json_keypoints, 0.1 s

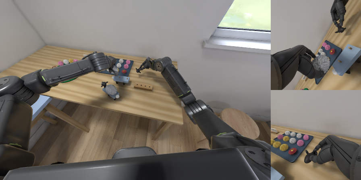R 657 -87 88, 15 67 -73, 98 -21 1, 5, tips 14 27 105, 14 52 106, 5 37 55, -9 36 48, -18 35 44. L 608 106 140, 34 20 -92, -88 40 -24, 28, tips 13 -11 104, 13 -65 105, 5 -38 53, -9 -36 47, -18 -35 43. Base. Camera 129 -6 517, 61 -5 -79, -8 -100 0
{"right": {"points": [639.4, -167.4, 175.2, 645.1, -84.7, 87.6, 669.4, -90.0, 87.7], "thumb": [13.7, 26.8, 104.9], "index": [13.7, 51.6, 105.5], "middle": [5.4, 37.0, 54.6], "ring": [-8.7, 35.7, 47.9], "little": [-18.2, 34.8, 43.6]}, "left": {"points": [567.4, 82.8, 250.2, 587.2, 115.9, 134.0, 629.4, 96.7, 145.6], "thumb": [13.0, -10.9, 104.5], "index": [12.5, -64.9, 105.3], "middle": [5.1, -37.8, 52.9], "ring": [-8.9, -36.2, 47.0], "little": [-18.3, -34.9, 42.9]}, "base": [0.0, 0.0, 0.000]}

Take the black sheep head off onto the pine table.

{"right": {"points": [643.9, -203.6, 162.0, 650.5, -110.5, 85.8, 669.3, -116.7, 82.5], "thumb": [14.0, 36.0, 102.3], "index": [14.8, 42.8, 102.8], "middle": [5.3, 37.0, 54.8], "ring": [-8.9, 35.4, 48.1], "little": [-17.8, 34.4, 43.9]}, "left": {"points": [558.1, 43.9, 236.2, 584.5, 74.6, 122.1, 613.8, 62.0, 130.2], "thumb": [13.2, -22.4, 103.3], "index": [13.8, -53.7, 103.6], "middle": [5.2, -37.8, 52.8], "ring": [-9.1, -36.4, 46.7], "little": [-17.9, -34.9, 42.9]}, "base": [-0.1, -0.1, 0.000]}
